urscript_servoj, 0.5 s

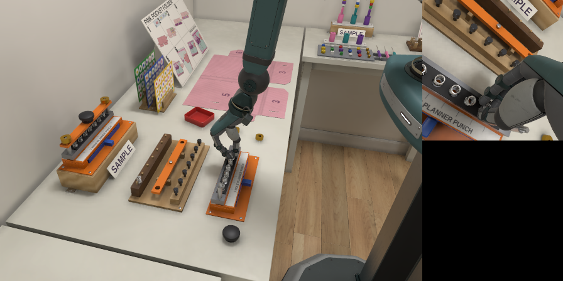R joints 16 55 118 -12 0, 470 -103 866, -30 9 -95, 91 -27 -31, 4, tips 15 37 125, 24 55 126, 6 57 125. Torso joints 801. Base. Camera 469 657 1486, 6 -79 -60, -100 -8 0
servoj([0.2819, 0.9642, 2.0610, -0.2130, 0.0021])
rq_move(245)
set_thumb([0.015, 0.037, 0.125])
set_index([0.024, 0.055, 0.126])
set_middle([0.006, 0.057, 0.125])
set_torso([0.801])
set_base([0.000, 0.000, 0.0000])

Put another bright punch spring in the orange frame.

servoj([0.2828, 1.0097, 2.2048, -0.6599, 0.0014])
rq_move(255)
set_thumb([0.016, 0.045, 0.122])
set_index([0.023, 0.050, 0.124])
set_middle([0.006, 0.055, 0.125])
set_base([0.000, 0.000, -0.0001])
